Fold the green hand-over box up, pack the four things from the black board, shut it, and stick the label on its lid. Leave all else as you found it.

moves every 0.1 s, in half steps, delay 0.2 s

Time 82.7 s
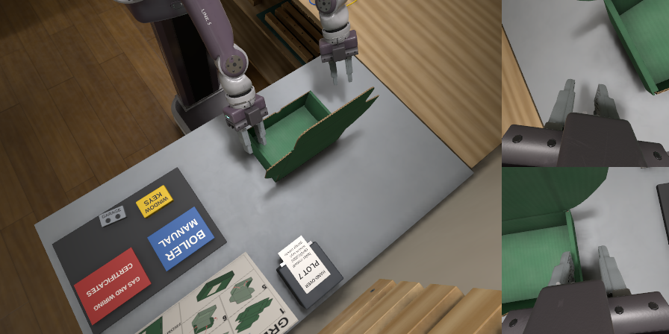C571 R506667324527582450418491443030e457570388 L576668383537584461412545514030e539556427

R450490474 L542490560526552474500
R454490476 L538490558524548476500
R472492486 L522494536516530484500
R488496496
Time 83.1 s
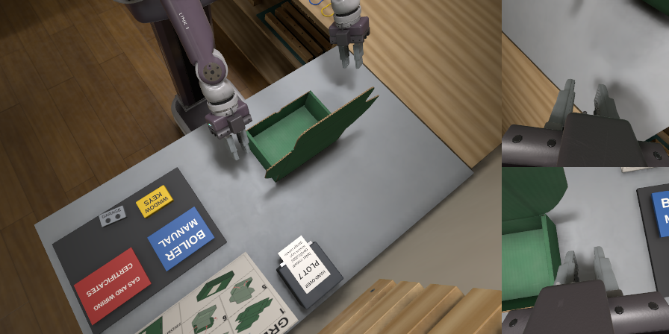C571 R496665318527582450419492443025e452568386 L585667395538585463435553554030e544553435

L500498502
hold
hold
hold
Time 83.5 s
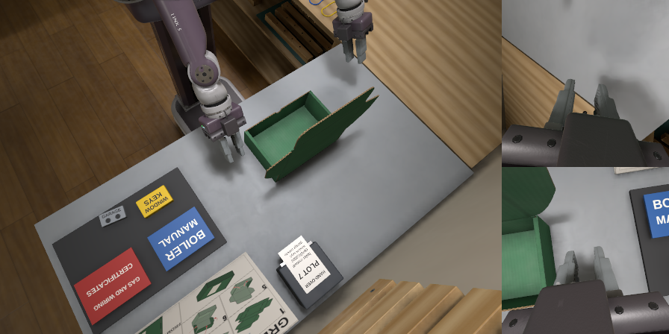C571 R494665317527582450418491443025e451567385 L586666397539585464439553559030e545553435

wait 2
R500498500
hold
R498498502
hold
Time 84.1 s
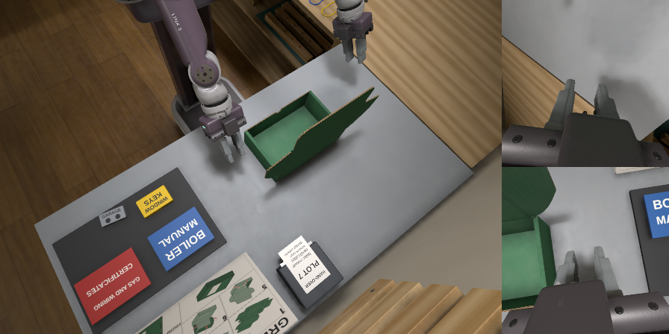C571 R495665317526582450418491443025e452567385 L586666397539585464439553559030e545553435

hold
R496500500500496502500
R494504500500490504500
R492508498502484506500
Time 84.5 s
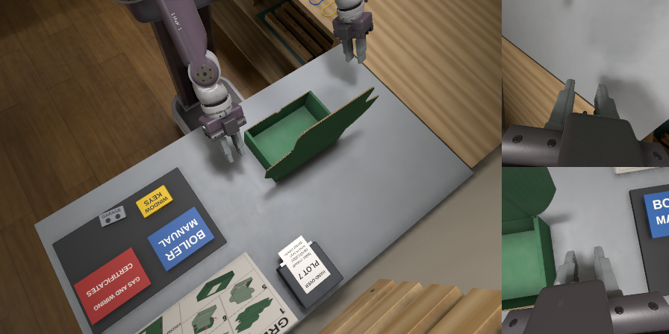C571 R494665317526582450419491442025e452567385 L586666397539585464439553559030e545553435

R490512496502476508500
R486514494500470510500
R482514492498464510500e498494464 Le498500500
R478514490496460510500
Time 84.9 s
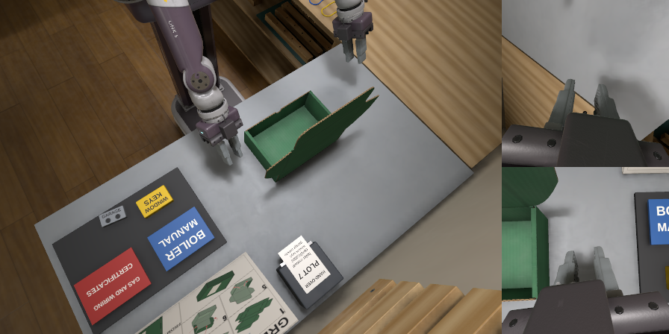C571 R492668316529584455431486429025e452566379 L586667397539585464439553559030e545553435

R474516488492456510500
R472516486488452510500 L498498502
R468512482482452508500
R462510480478454508500
